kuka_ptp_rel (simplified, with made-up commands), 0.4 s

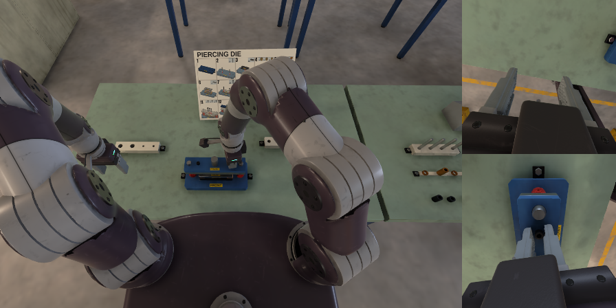R joints -29 31 37 91 0 20 111, 382 -7 993, 0 -1 -100, -99 -16 1, 18. L joints 35 11 48 96 0 26 -35, 330 380 1054, -1 0 -100, 0 -100 0, 63. Torso joints 875. Base. Head -1 61. Camera 8 1 1733, 48 -1 -88, -1 -100 0

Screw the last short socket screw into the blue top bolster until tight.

R: PTP_REL {A1 -0.23, A2 0.14, A3 -0.28, A4 -0.02, A5 -0.91, A6 0.41, A7 -50.49}
